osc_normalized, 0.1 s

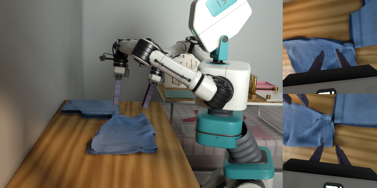R 419 -124 854, 25 18 -95, 32 -94 -9, 50. L 514 49 902, 5 11 -99, 32 -94 -9, 50. Base. Camera -8 1511 1288, 26 -94 -22, -96 -27 4

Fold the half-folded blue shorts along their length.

[0.012, 0.003, -0.024, -0.007, -0.002, 0.013, 0.22, 0.000, 0.000, 0.000, 0.000, 0.000, 0.000, 0.22, 0.000, 0.000, 0.000]
